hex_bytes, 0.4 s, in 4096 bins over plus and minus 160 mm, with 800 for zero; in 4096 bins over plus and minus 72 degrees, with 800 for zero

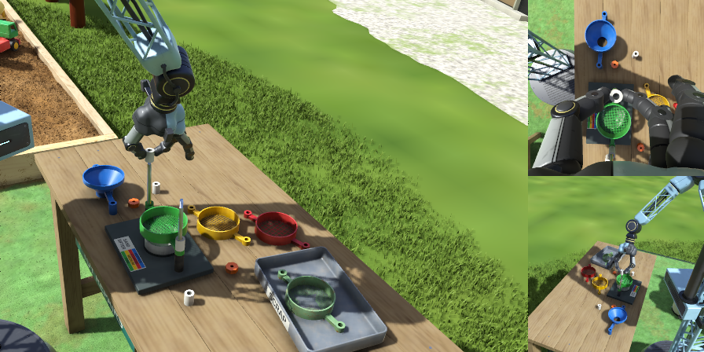R -204 655 1136, -22 90 37, 86 0 51, 15, tips 0 -20 175, 30 95 176, 0 18 177, -30 95 176. Base. Camera 1652, 6 52 85, 99 -12 0

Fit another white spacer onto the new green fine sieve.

68F803AF9800800800FFF800800800800800800800800800800800800800800800
